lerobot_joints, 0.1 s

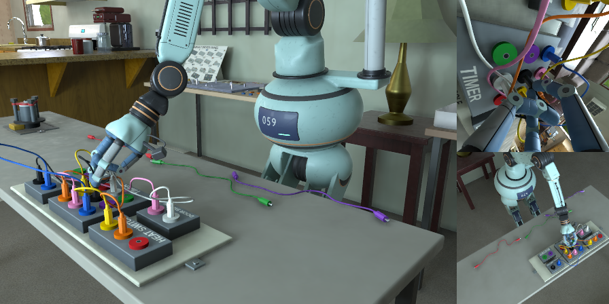R joints -4 50 101 36 -22 -17, 626 -4 783, 63 -16 -76, 72 -24 65, 15, tips 0 29 102, 9 3 144, -9 3 144. Torso joints 271. Base. Camera 977 729 1068, -67 -68 -28, -71 70 -1
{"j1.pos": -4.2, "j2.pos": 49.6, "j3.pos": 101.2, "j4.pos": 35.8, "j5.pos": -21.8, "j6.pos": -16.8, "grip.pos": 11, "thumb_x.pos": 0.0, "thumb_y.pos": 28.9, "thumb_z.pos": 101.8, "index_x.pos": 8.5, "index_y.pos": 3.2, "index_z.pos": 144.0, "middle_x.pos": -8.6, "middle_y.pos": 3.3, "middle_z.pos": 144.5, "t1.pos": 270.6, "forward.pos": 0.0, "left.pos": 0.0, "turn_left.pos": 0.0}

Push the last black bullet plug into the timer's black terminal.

{"j1.pos": -4.2, "j2.pos": 49.5, "j3.pos": 101.4, "j4.pos": 35.6, "j5.pos": -21.8, "j6.pos": -16.6, "grip.pos": 18, "thumb_x.pos": 0.0, "thumb_y.pos": 28.1, "thumb_z.pos": 101.9, "index_x.pos": 17.5, "index_y.pos": 9.2, "index_z.pos": 143.0, "middle_x.pos": -17.6, "middle_y.pos": 9.3, "middle_z.pos": 143.5, "t1.pos": 270.6, "forward.pos": -0.2, "left.pos": -0.1, "turn_left.pos": 0.0}
